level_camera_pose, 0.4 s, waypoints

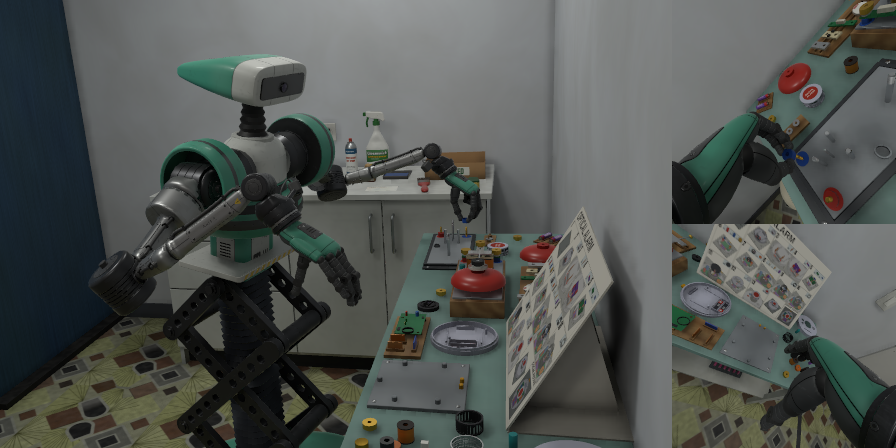R -50 455 1149, 0 100 -1, 92 0 -39, 96, tips 15 -12 123, 21 106 124, 4 106 125, -13 107 122, -28 104 102. L 350 577 1993, 0 100 -1, -88 0 48, 11, tips 15 -33 124, 24 -59 125, 6 -58 125, -10 -42 56, -22 -42 51. Base. Camera 648, -2 28 96, 100 7 0
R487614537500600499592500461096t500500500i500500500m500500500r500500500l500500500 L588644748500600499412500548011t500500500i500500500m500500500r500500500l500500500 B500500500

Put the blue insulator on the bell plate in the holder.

L588645748500600500412500548000t502488496i498508497m500505498
